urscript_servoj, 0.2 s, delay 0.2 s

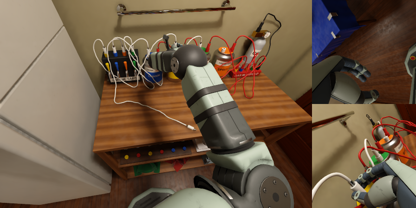R joints 117 7 3 62 55 16 116, 706 -465 237, 94 -33 -12, -34 -93 -13, 10, tips 11 26 104, 20 48 106, 6 50 105, -9 36 47. L joints 158 -2 -72 121 15 -70 8, 120 438 251, -32 -70 -63, 40 -71 58, 26, tips 13 -20 104, 20 -59 105, 5 -59 105, -8 -34 56. Torso joints 594. Base. Head -27 50. Camera 122 -35 583, 57 -30 -77, -46 -89 0
servoj([2.0406, 0.1286, 0.0530, 1.0790, 0.9556, 0.2807, 2.0331]) # right
rq_move(223) # right
set_thumb([0.011, 0.026, 0.104]) # right
set_index([0.020, 0.048, 0.106]) # right
set_middle([0.006, 0.050, 0.105]) # right
set_ring([-0.009, 0.036, 0.047]) # right
servoj([2.7654, -0.0350, -1.2641, 2.1144, 0.2637, -1.2255, 0.1433]) # left
rq_move(172) # left
set_thumb([0.013, -0.020, 0.104]) # left
set_index([0.020, -0.059, 0.105]) # left
set_middle([0.005, -0.059, 0.105]) # left
set_ring([-0.008, -0.034, 0.056]) # left
set_torso([0.594])
set_base([0.000, 0.000, 0.0000])
set_head([-0.4798, 0.8723])

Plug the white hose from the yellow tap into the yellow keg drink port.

servoj([2.0392, 0.1292, 0.0573, 1.0944, 0.9617, 0.2924, 2.0474]) # right
rq_move(255) # right
set_thumb([0.015, 0.050, 0.094]) # right
set_index([0.017, 0.033, 0.100]) # right
set_middle([0.004, 0.039, 0.099]) # right
set_ring([-0.009, 0.036, 0.046]) # right
servoj([2.7657, -0.0360, -1.2652, 2.1150, 0.2637, -1.2253, 0.1425]) # left
set_thumb([0.013, -0.019, 0.104]) # left
set_head([-0.4786, 0.8723])
